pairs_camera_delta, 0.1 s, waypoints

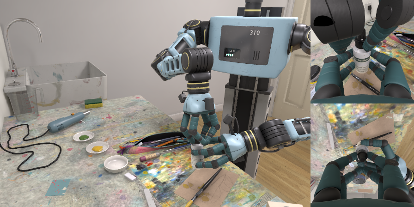R 127 102 663, 8 99 15, 88 -14 45, 16, tips 18 -16 130, 19 16 131, -19 5 126, -19 -5 126. L 123 152 687, -94 31 13, 9 -14 99, 22, tips 19 19 130, 19 -20 131, -19 -22 131, -19 21 131. Camera 503, 0 -93 -37

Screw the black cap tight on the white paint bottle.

R: position x=-5 y=+0 z=-2 rotation rx=+1.0 ry=+16.4 rz=+2.4 grip=-15 thumb thumb_x=+0 thumb_y=+26 thumb_z=-15 index index_x=+0 index_y=-42 index_z=-31 middle middle_x=+0 middle_y=-25 middle_z=-19 ring ring_x=+0 ring_y=+26 ring_z=-20 | L: position x=+0 y=+1 z=+1 rotation rx=+0.5 ry=+0.7 rz=+0.0 grip=-14 thumb thumb_x=+0 thumb_y=-19 thumb_z=-7 index index_x=+0 index_y=+30 index_z=-14 middle middle_x=+0 middle_y=+31 middle_z=-15 ring ring_x=+0 ring_y=-31 ring_z=-15
